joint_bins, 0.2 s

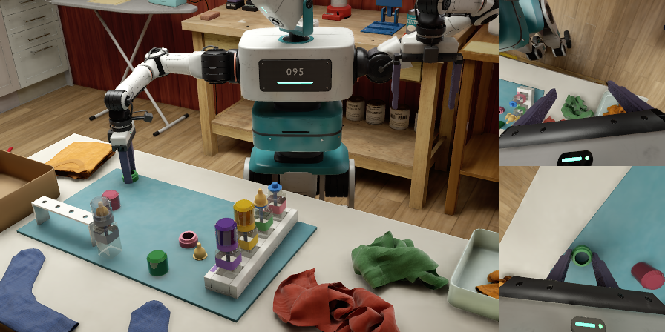R joints 103 134 -109 126 -103 88 -102, 148 -532 24, 0 0 -100, 100 9 0, 50. L joints 6 120 28 118 -47 101 -141, 288 333 331, 0 0 -100, 0 100 0, 128. Torso joints 329. Base. Camera 1699 81 916, -87 -13 -48, -12 99 -5

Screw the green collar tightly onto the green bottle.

127 128 133 129 131 131 126 91 128 128 128 128 128 128 128 255 128 128 128 128
